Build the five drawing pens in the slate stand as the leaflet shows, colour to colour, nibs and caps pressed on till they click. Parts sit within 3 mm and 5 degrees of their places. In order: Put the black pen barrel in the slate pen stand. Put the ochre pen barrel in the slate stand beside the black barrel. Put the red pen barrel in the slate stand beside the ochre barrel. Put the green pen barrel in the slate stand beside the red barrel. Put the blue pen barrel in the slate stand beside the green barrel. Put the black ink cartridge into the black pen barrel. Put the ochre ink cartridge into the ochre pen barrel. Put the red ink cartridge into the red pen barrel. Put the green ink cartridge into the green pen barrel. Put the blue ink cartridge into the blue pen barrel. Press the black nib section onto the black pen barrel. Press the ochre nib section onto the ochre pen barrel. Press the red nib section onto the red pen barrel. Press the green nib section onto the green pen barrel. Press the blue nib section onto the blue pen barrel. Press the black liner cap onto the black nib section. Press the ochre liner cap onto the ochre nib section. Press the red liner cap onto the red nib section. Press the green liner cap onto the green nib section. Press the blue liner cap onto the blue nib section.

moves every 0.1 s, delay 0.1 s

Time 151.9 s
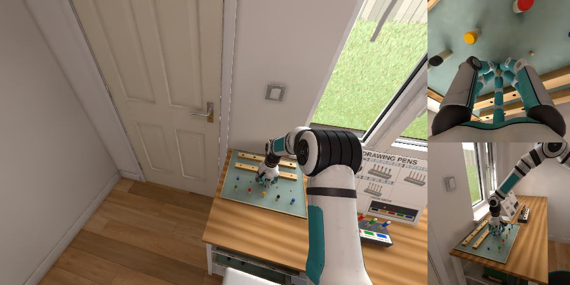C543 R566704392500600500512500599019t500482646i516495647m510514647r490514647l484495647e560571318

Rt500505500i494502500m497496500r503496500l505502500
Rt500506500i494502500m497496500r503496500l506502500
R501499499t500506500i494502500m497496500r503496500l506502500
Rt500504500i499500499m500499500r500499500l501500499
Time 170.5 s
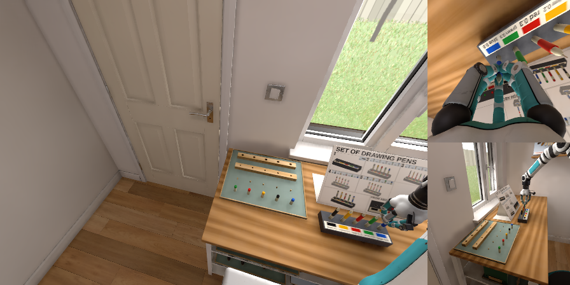C543 R676683333500600500512500599007t500490647i511497646m508510647r493510647l490496647e607563284

R499510499
hold
Rt500515491i483505489m487484487l519507487
hold
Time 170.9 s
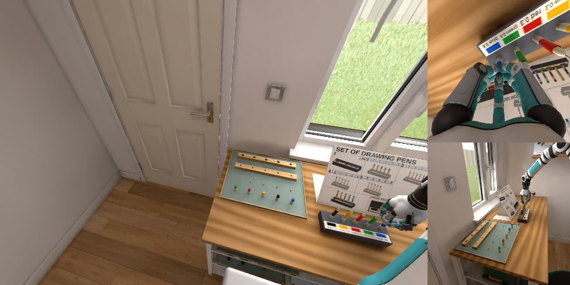C543 R677683333501600500512499599007t500490647i511497646m509509647r493510647l490496647e608563284

hold
R498507499t500507496i491502495m493492494r506491494l510504494
R498505499t500499500i500499500m499500500r500499500l500500501
R498504499m500501500r499500500l499500500
R498502498i501500500r500501500
R498500498t500500499m500501500r500501500l500500499
R499497499t500499499i501500499r500501499l499500499
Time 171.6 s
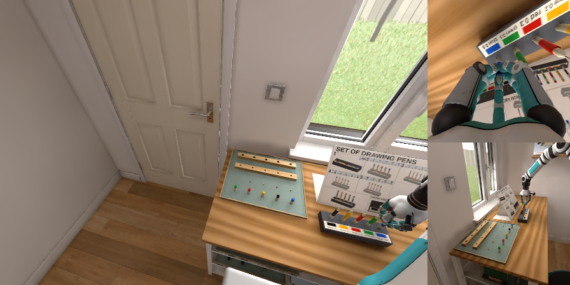C543 R676684333500600500512500599011t500488647i513496647m509511648r492512648l488496648e607563284

R499490499t500495499i504499499m502503499r497503499l495499499
R499482499t500492500i509497500m504507499r495506499l493498500
R497472500t500492500i509497501m504508499r495506499l492498500
R492467502i505498501m502505500r497504500
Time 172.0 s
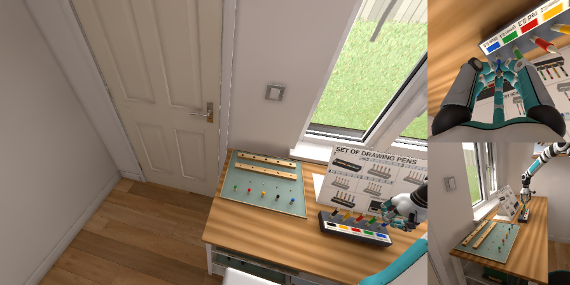C543 R675677333500600500512500599024t500480647i520494646m512516646r488516646l482494647e605560282

R476475508
R460488515
R453495518
R452498518
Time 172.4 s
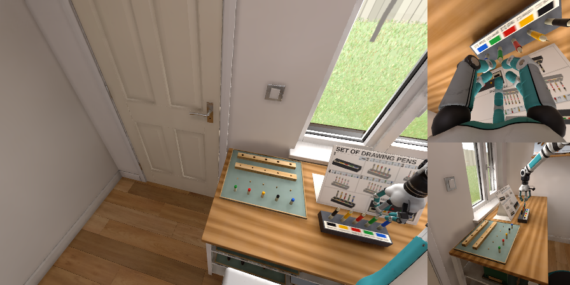C543 R663670337500600500512500599028t500478646i521493646m513518647r487518647l479493647e598554282

R452500517
R453500517
R453501517
R453502518
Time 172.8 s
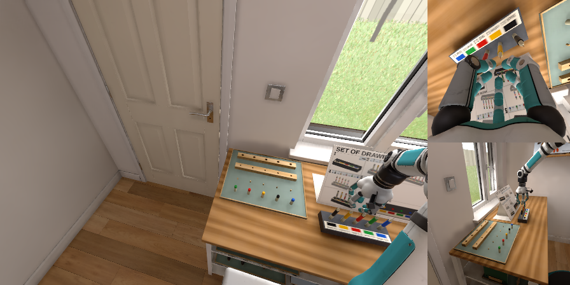C543 R640670346501600500512500599028t500478646i521493646m513518647r487518647l479493647e586548283

R453502518
R453502517
R453503517
R453505517
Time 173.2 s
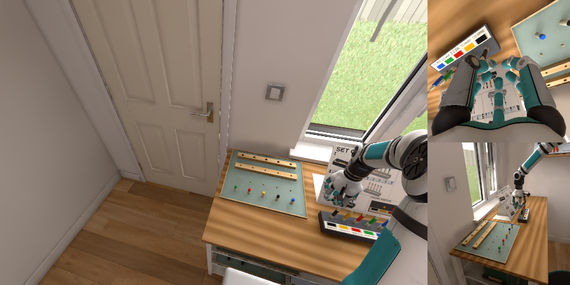C543 R619672354501600500512500599028t500478646i521493646m513518647r487518647l479493647e578546285

R454507517
R454508517
R455510517
R455512516
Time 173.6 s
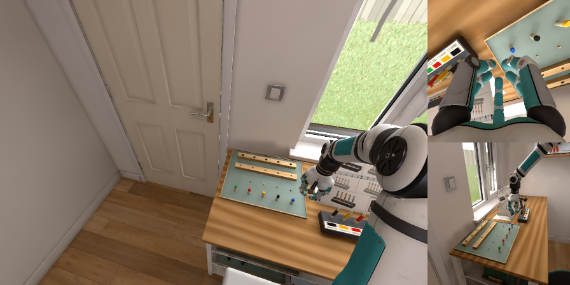C543 R599676362501600500512500599028t500478646i521493646m513518647r487518647l479493647e571547289

R457517516
R460520515
R468524512
R477526508
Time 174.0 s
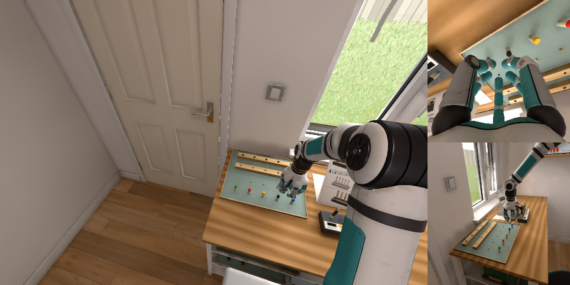C543 R581685368501600500512500599028t500478646i521493646m513518647r487518647l479493647e565551297

R487522504
R495516501
R499508499
hold
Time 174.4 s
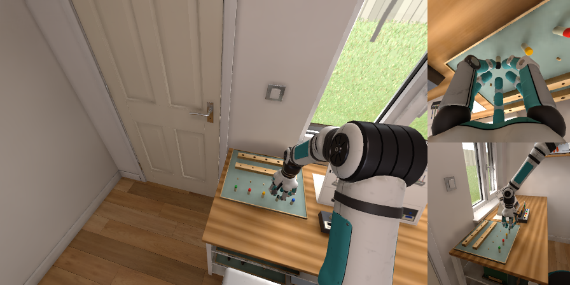C543 R577692370500600500512500599028t500478646i521493646m513518647r487518647l479493647e565554302

hold
R501499499
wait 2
R502500498
hold
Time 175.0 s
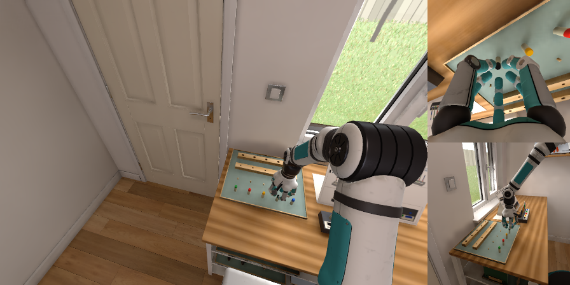C543 R577693370500600500512500599028t500478646i521493647m513518647r487518647l479493647e565554302

R502499499
hold
hold
hold
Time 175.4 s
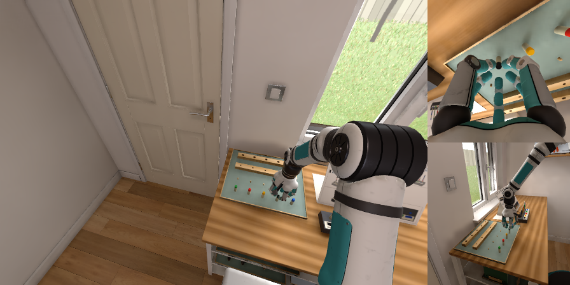C543 R578693370500600500512500599028t500478646i521493646m513518647r487518647l479493647e565554302

R500508498t500503500i497501500m498497500r502497500l504501500
R500517498t500505500i495501500m497496500r503496500l505502500
R500518499t500505500i495501500m497495500r503496500l505502500
R501513499t500505500i495501500m497495500r503496500l506502500
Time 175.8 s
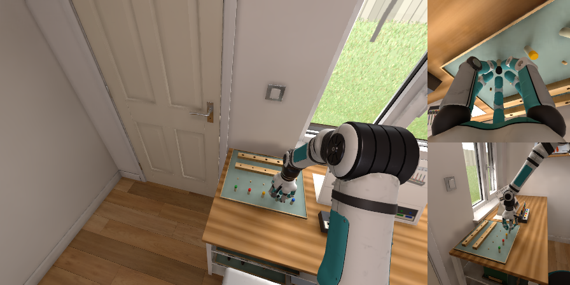C543 R578698369500600500512500599021t500482647i518494647m511516647r489515647l482494647e565556304

R501506498t500505500i495502500m497495500r503495500l506502500
Rt500505500i495502500m497495500r503495500l506502500
R500499499t500505500i495502499m496495499r503495499l506502499
Rt500501500i498501499m498498499r502498499l503501499
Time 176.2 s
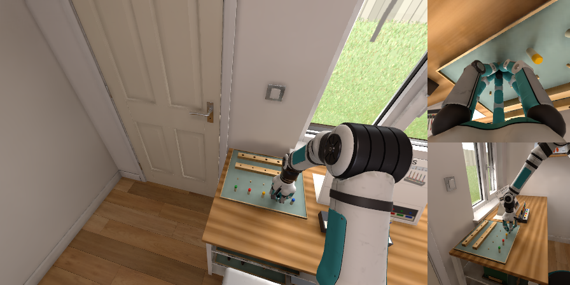C543 R578700369500600500512500599011t500487647i514496647m508511648r492511648l488496648e566558306

Rt500504497i494502496m495494495r504494495l507502495
Rt500507495i489503494m493490493r507490493l512504493
Rt500509494i487504492m492489491r508489492l514505491
R501499499i488504493m492489492l513505492
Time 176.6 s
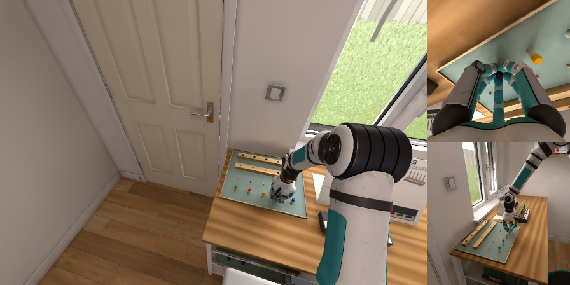C543 R578700369500600500512500599009t500488646i513496647m508510647r493510647l489496647e566558306

R501497499t500508496m492490493r507491494l512504493
R501490499t500507497i490503494m493491494l511504494
R501481499t500506497i491503495r506492495l510504494
R502470498m494492495l509503494
